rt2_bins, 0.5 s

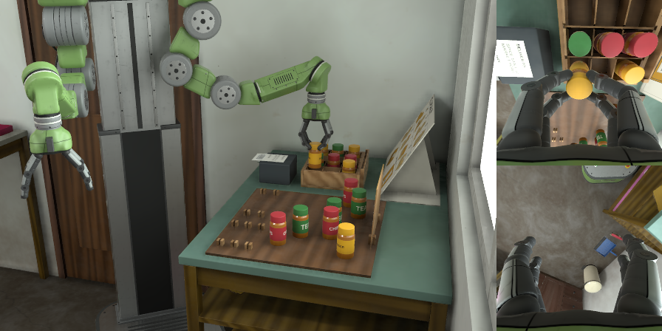R 462 -260 1021, 0 0 -100, 0 100 0, 126, tips 18 -74 147, 18 74 147, -18 74 147, -18 -74 147. L 140 559 941, 0 0 -100, 55 83 0, 19, tips 19 17 146, 18 -17 146, -18 -17 146, -18 17 146. Base. Camera 1774 -181 1502, -90 28 -33, 30 95 -2

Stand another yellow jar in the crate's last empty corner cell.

0 128 128 128 128 128 128 0 128 128 128 128 128 128 128 128 128 128 128 128 129 128 91 127 129 128 248 128 128 128 128 128 128 128 128 128 128 128 128 128 128 128
